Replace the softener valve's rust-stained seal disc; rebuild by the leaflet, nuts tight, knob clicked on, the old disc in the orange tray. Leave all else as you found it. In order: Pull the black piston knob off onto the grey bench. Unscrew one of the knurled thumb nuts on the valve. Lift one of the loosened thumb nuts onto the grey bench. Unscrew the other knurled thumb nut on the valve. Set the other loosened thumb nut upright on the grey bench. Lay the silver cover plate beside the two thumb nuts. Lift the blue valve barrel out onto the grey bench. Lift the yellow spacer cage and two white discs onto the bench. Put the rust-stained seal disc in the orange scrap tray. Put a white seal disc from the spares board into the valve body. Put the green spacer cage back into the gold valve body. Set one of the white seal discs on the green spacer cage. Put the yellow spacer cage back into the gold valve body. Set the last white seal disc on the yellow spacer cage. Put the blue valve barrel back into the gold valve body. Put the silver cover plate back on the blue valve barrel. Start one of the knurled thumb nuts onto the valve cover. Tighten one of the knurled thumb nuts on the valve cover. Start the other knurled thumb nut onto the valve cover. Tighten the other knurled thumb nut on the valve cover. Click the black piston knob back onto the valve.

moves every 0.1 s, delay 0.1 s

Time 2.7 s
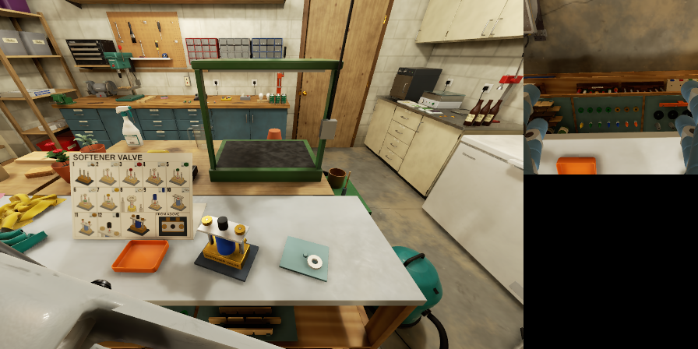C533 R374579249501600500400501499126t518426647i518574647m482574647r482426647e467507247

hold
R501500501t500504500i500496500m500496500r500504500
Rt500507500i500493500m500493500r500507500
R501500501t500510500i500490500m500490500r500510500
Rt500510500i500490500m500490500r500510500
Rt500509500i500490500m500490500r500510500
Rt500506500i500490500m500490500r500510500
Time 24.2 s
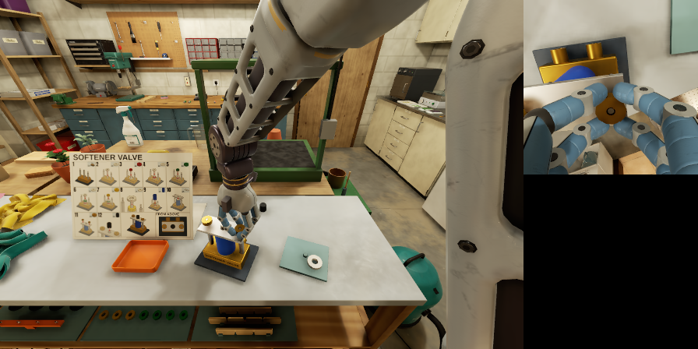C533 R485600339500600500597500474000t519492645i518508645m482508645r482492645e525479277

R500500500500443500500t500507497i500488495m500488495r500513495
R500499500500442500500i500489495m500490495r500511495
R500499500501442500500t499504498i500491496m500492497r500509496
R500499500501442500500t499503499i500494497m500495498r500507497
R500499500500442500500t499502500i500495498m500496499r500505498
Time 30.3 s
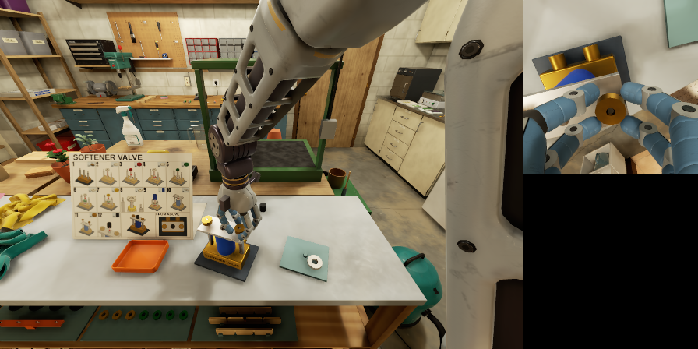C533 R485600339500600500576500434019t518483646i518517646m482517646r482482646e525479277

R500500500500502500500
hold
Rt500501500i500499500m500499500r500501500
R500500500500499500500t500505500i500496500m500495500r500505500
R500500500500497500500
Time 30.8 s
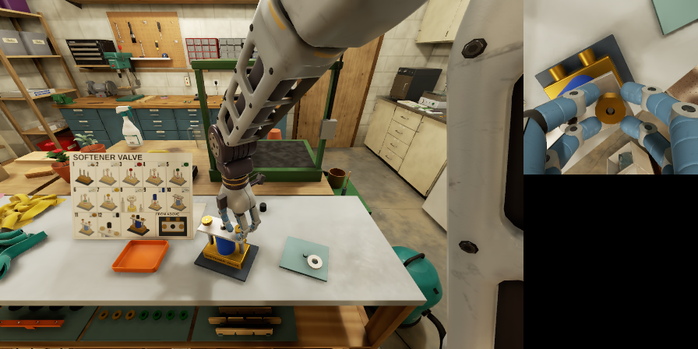C533 R485600339500600500573500431016t518484646i518516646m482516647r482484646e526479277

R500500500500494500500t500505500i500496500m500495500r500505500
R500500500500489500500t500504500i500495500m500496500r500504500
R500500500500478500500t500503499i500495498m500495498r500505498
R500500500500466500500t500507497i500489496m500490496r500511496
R500500500500455500500t500508497i500488495m500488495r500512495
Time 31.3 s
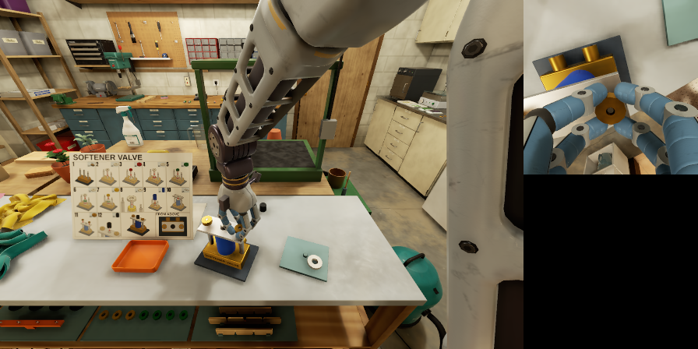C533 R485600339500600500591500458002t519491645i518509645m482508645r482491645e526479277

R500500500500447500500
R500500500501443500500r500509496
R500500500501442500500t500506497i500490496m500491496r500510496
R500500500500442500500
R500500500500442499500t499505498i500492497m500492497r500508497
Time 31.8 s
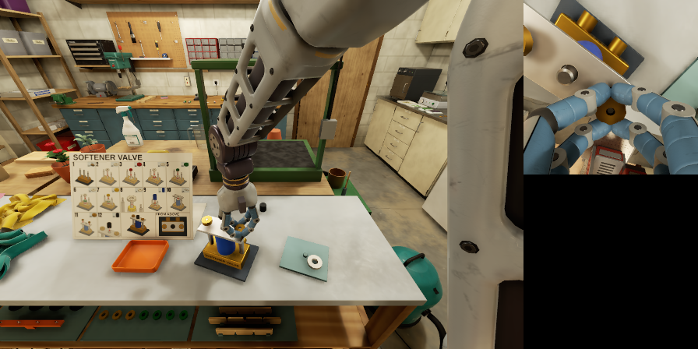C533 R485600339500600500584500554000t519494645i518508645m482506645r482493645e526479277

R500500500501442499500t499503499i500493498m500493498r500507498
R500500500501442500500i500494498m500494498r500506498
R500500500500442500500t499502499i500495498m500495498r500505498
R500500500500442500500t500501500i500496499m500497499r500504499
R500500500500442499500i500498499m500499499r500502499
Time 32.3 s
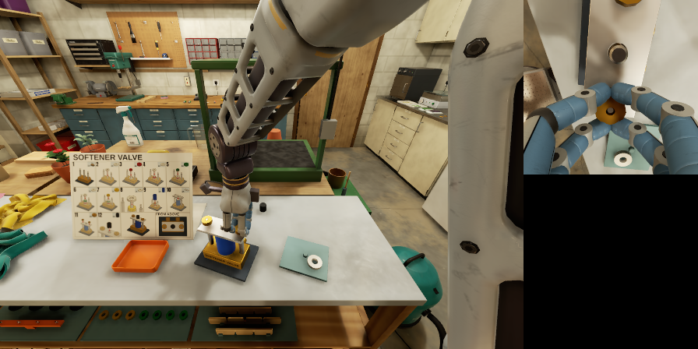C533 R485600339500600500495500600000t519493645i518508645m482507645r482492645e526479277

R500500500500442499500t499500500i500499500m500499500r500502500
R500501500500442500500t499499500m500499500r500501500
R500500500500442500500i500499500m500500501
R500500500500442500500
R500501500500442499500r500501500
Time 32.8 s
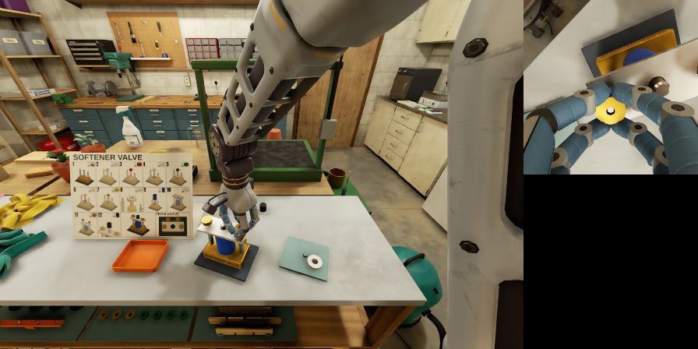C533 R485600339500600500411500546001t519492646i518509646m482508646r482492646e526479277

R500501500500443500500i500499500m500501500r500500499
R500501500500442500500t500499501i500499500r500499500
R500501500501442500500i500501500
R500501500501442499500
R500501500500442499500
